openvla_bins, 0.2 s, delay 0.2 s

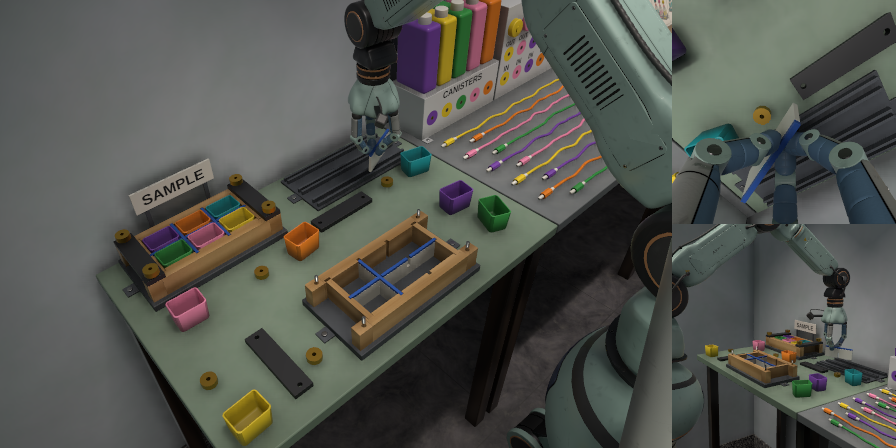R 73 -149 1066, 5 74 67, -91 -24 33, 0, tips 0 -11 146, 5 4 145, -4 4 146. Base. Camera 1496, -5 -74 -67

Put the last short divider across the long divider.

137 154 94 126 94 97 67 128 128 128 128 128 128 128 128 128 128 128 128
